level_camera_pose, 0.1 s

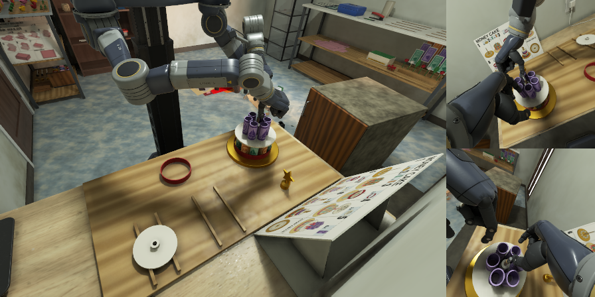R 181 424 629, -3 97 26, 96 -4 26, 18, tips 15 24 124, 15 70 125, 6 44 66, -10 41 59, -22 41 53. L 122 397 721, -20 96 -17, -52 4 85, 29, tips 15 -17 124, 15 -77 125, 6 -44 74, -10 -40 66, -22 -39 60. Base. Camera 607, 3 69 73, 100 -5 0
R545606407497597526596496526018t500500500i500500500m500500500r500500500l500500500 L531599430480596483448504585029t500500500i500500500m500500500r500500500l500500500 B500500500

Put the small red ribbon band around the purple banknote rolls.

R544599407497596527597497524018i500501500m500500506r500498502l500499502 Ll501500499
